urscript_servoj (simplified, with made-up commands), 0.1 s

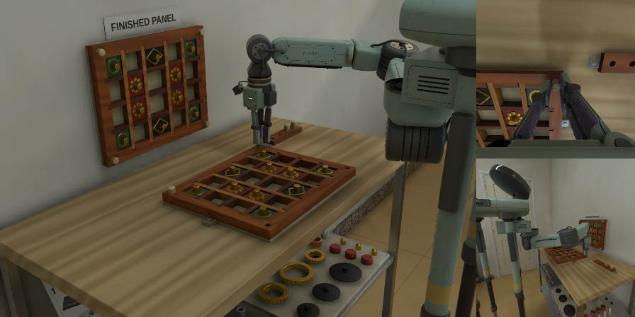R joints 68 102 -81 106 -76 94 40, 691 -109 61, 1 1 -100, 0 -100 -1, 16. Torso joints 619. Base. Camera -95 995 548, 57 -73 -38, -79 -61 -3
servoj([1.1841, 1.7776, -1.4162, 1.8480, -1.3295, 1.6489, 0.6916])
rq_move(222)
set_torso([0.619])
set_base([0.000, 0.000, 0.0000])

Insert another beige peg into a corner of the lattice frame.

servoj([1.1852, 1.7707, -1.4259, 1.8539, -1.3391, 1.6406, 0.6935])
rq_move(255)
set_base([0.000, 0.000, -0.0001])
